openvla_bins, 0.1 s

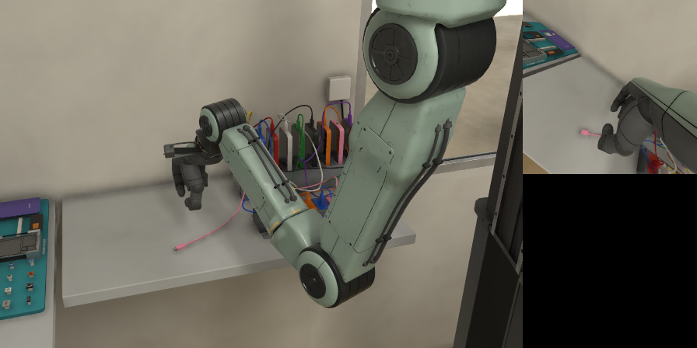R -161 61 1286, -10 90 42, -41 -42 81, 17, tips 22 31 129, 23 82 131, 8 52 90, -14 49 80. Camera 1612, -1 -88 -47

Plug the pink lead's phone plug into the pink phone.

128 131 129 128 128 128 39 128 128 128 128 128 128 128 128 128 128 128 128
